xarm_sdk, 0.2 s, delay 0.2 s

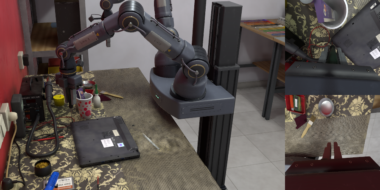R 341 -378 233, 0 0 -100, 0 -100 0, 8. L 576 90 125, 0 0 -100, -70 71 0, 26. Base. Camera 588 1452 747, -22 -89 -41, -97 23 1
right.set_servo_cartesian([341.2, -377.7, 232.9, -179.8, 0.0, 0.2])
right.set_gripper_position(59)
left.set_servo_cartesian([576.0, 89.5, 125.0, 180.0, 0.3, -135.6])
left.set_gripper_position(203)
base.move(0.0, 0.0, 0.0)

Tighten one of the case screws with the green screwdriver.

right.set_servo_cartesian([341.2, -377.8, 232.9, -179.8, 0.0, 0.2])
right.set_gripper_position(68)
left.set_servo_cartesian([576.0, 89.4, 122.3, 179.7, 0.1, -176.2])
left.set_gripper_position(0)
base.move(-0.1, 0.0, 0.0)
